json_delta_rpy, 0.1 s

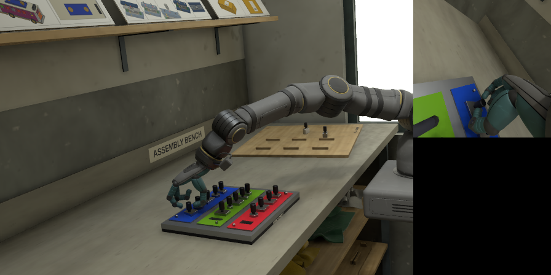R 498 497 36, 5 0 -100, 88 46 4, 13, tips 14 22 90, 14 57 91, 6 37 61. Base. Camera -134 1381 433, 52 -83 -21, -85 -51 -10

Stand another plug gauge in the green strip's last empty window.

{"arm": {"position": {"x": 0.7, "y": -7.9, "z": 9.2}, "rotation": {"roll": 0.0, "pitch": 0.0, "yaw": -0.7}}}
